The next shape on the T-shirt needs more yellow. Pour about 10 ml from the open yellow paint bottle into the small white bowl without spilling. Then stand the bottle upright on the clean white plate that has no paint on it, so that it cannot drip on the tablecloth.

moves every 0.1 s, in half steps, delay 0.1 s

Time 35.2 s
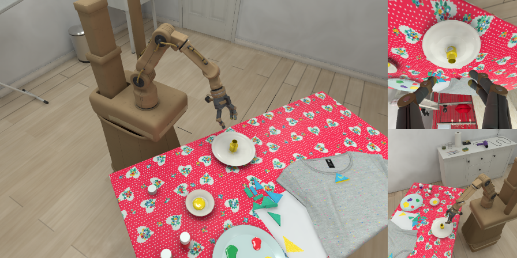C547 R538681428536588469565500576055t500465622i510534623m490534623e473604460

hold
hold
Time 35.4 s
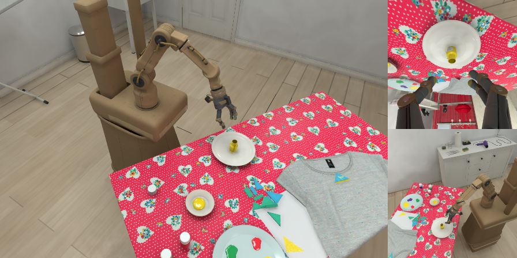C547 R538681428536588469565500576055t500465622i510534623m490534623e473604460

done
